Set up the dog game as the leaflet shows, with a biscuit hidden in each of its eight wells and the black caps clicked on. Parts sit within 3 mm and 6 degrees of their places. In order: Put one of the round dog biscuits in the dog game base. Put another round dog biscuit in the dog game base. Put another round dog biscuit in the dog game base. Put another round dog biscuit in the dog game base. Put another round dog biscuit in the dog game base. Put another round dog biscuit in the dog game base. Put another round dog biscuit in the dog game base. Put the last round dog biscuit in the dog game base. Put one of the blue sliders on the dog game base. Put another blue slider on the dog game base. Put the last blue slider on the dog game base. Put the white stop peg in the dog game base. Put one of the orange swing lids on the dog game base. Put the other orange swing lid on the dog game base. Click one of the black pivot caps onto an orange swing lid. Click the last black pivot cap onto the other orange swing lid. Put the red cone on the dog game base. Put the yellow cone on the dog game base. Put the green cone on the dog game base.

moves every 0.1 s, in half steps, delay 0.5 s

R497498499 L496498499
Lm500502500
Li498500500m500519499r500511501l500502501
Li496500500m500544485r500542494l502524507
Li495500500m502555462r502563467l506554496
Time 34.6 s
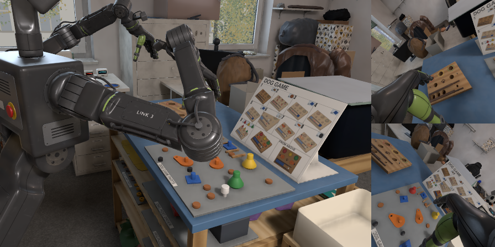C521 R512566476500600500565500576096t515488623i521606624m504606625r487607622l472604602e511562396 L458548571500600500436500423096t515512623i521394624m504394625r487393622l472396602e375530571

Lm502540457r503550448l507561468
Li498500500m502517470l505538455
Ll501510465
Lm500501494l500500486
Lm500500495r500499495l501500495
Ll500499497 B500500495
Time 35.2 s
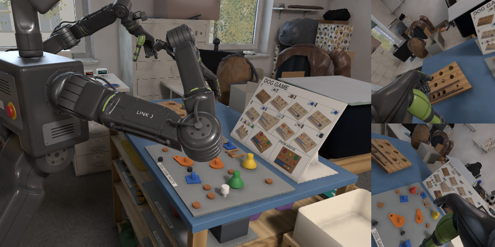C521 R512566476500600500565500576096t515488623i521606624m504606625r487607622l472604602e511562396 L458548570500600500436500423075t515512623i517395624m505448599r488450602l476439605e375530571

B500498482
Ll500499499 B499497466
B499496451
B498495441
R497498499 B498494435
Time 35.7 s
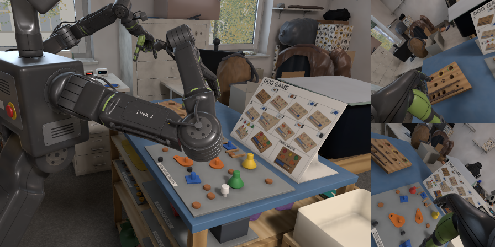C521 R512566475500600500565500576096t515488623i521606624m504606625r487607622l472604602e511562396 L458548570500600500436500423072t515512623i515394624m506457575r490460568l479462561e375530571

B498494435
B499494439
B499495449
B499497462
B499498478
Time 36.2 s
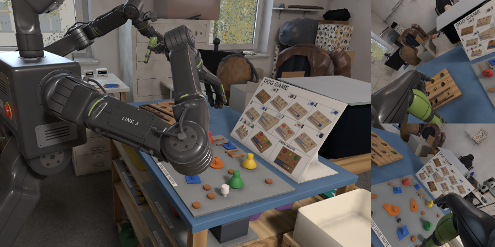C521 R515566453500600500577500564096t515488623i521606624m504606625r487607622l472604602e499562372 L478548556500600500424500435072t515512623i515394624m506457574r490460566l479461560e399530570

L495498504 B500499490
B500499486
B501497471
B501496454
B500495442
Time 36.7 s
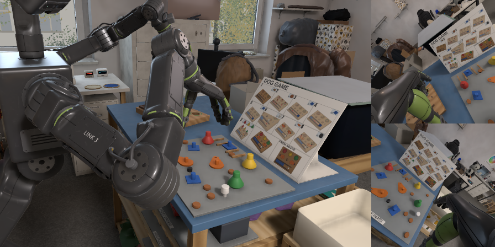C521 R514567427500600500588500548096t515488623i521606624m504606625r487607622l472604602e485562353 L497548534500600500413500451072t515512623i515394624m506457574r490460566l479461560e419530565

B500494435
B501494434
B501494437
B500495444
B500496455
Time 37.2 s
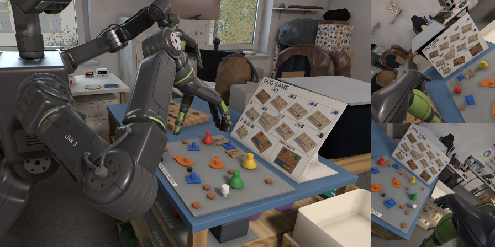C521 R512566413500600500593500538096t515488623i521606624m504606625r487607622l472604602e472562340 L507548522500600500408500461072t515512623i515394624m506457574r490460566l479461560e435530559

B500498470
B500499486
B501499490
B502498479
B502497462
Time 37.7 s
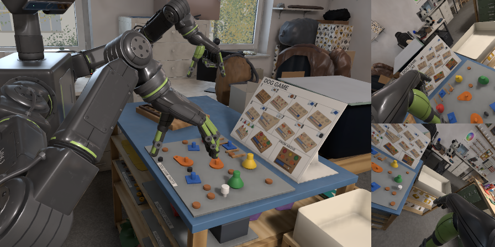C521 R501567383500600501599500515096t515488623i521606624m504606625r487607622l472604602e447562323 L522548490500600500401500483072t515512623i515394624m506457574r490460566l479461560e460530544

B502496448
B502494439
B503494434
B503494435
B502495441
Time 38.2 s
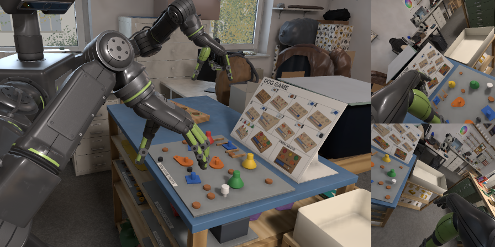C521 R496566374500600500600500507096t515488623i521606624m504606625r487607622l472604602e437562318 L525548479500600500400500492072t515512623i515394624m506457574r490460566l479461560e469530537

B502496452
B502497466
B501499482
hold
hold
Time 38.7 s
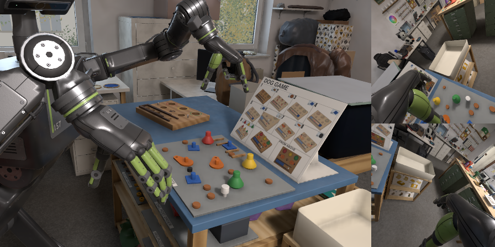C521 R478567348500600501599500484096t515488623i521606624m504606625r487607622l472604602e406562308 L531548444500600500401500515072t515512623i515394624m506457574r490460566l479461560e490530514

hold
hold
hold
hold
hold
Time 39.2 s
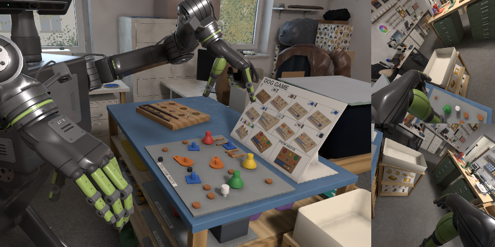C521 R470567341500600500597500475096t515488623i521606624m504606625r487607622l472604602e398562307 L531548431500600500403500524072t515512623i515394624m506457574r490460566l479461560e495530507

hold
L510514512t500494502i500506502
L522534518500502500500t500488501i500511501
L538556528500504500500i500512501
L549570537498504501500t500490499i500511496
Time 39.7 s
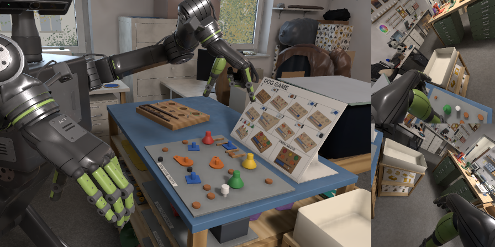C521 R470567341500600500597500475096t515488623i521606624m504606625r487607622l472604602e398562307 L531548431500600500403500524072t515512623i515394624m506457574r490460566l479461560e495530507

L555580541498504501500t500491494i500512488
L555582541500504500500t500488488i501513483
L554582540499504498500t501488484i501510487e495542531
L554582540499504498500t501490488i501510494
L557582541500504500500t501490493i500503498
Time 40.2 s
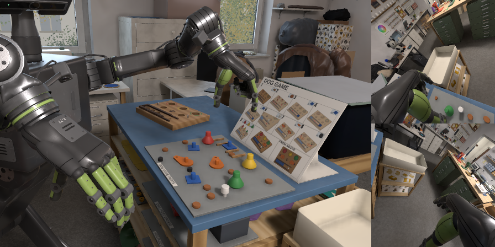C521 R470567341500600500597500475096t515488623i521606624m504606625r487607622l472604602e398562307 L539560437500600500403500526051t515499624i515409625m506457574r490460566l479461560e495538512

L556582539498504501500t499498498i500504500
L556582539497504499500t500498499i500501500
L554582540499504498500t500498499i501505499m500500499r500500499l500500499
L552584540499504498500t501497500i500501500m501500500r500501500l501500500
L549586535499504498500t500497499i501505498m500500499r500500499l500500499e498534494
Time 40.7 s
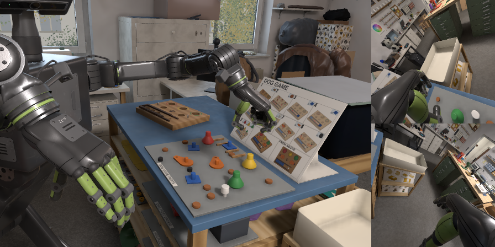C521 R470566341500600500597500475096t515488623i521606624m504606625r487607622l472604602e398562307 L555583447499600500405499530024t517481607i517427608m506457574r490460566l479461560e494551520

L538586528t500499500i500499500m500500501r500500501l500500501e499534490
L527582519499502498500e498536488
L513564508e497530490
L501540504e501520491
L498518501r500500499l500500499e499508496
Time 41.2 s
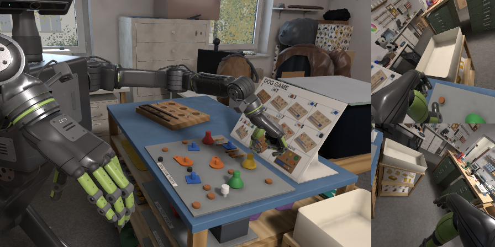C521 R470566341500600500597500475096t515488623i521606624m504606625r487607622l472604602e398562307 L570607458499600500406499534019t517478606i517431607m507457574r490460566l479461559e493562520

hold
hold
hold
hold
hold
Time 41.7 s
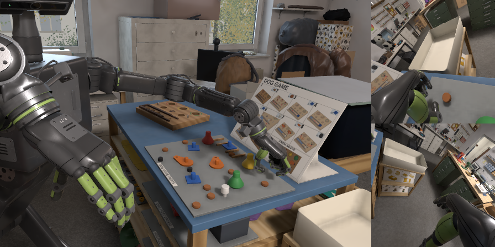C521 R470566341500600500597500475096t515488623i521606624m504606625r487607622l472604602e398562307 L574622460500600500406500535019t517477606i517429607m506457575r490460567l479461560e493568519

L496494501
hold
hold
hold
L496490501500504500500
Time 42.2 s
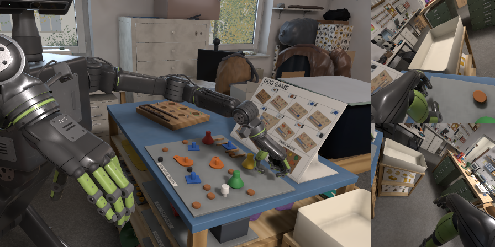C521 R470566341500600500597500475096t515488623i521606624m504606625r487607622l472604602e398562307 L574622460500600500406500535019t517477606i517429607m506457575r490460566l478461559e493568518

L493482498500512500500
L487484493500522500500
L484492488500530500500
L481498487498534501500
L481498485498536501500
